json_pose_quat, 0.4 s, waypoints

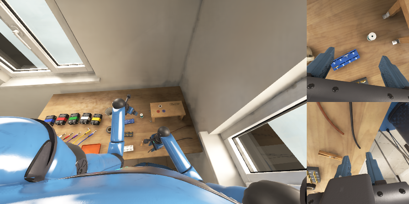R 285 53 838, -21 29 -93, -81 -59 0, 34. L 508 266 934, 36 -6 -93, -30 -95 -6, 94. Base. Camera 103 12 1652, 59 10 -80, 16 -99 0
{"right": {"position": [0.285, 0.053, 0.838], "rotation": [0.082, -0.876, 0.446, 0.164], "gripper": 0.034}, "left": {"position": [0.508, 0.266, 0.934], "rotation": [0.001, 0.971, -0.155, 0.184], "gripper": 0.094}, "base": [0.000, 0.000, 0.000]}

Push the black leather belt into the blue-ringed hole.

{"right": {"position": [0.294, 0.044, 0.808], "rotation": [0.085, -0.877, 0.445, 0.161], "gripper": 0.020}}
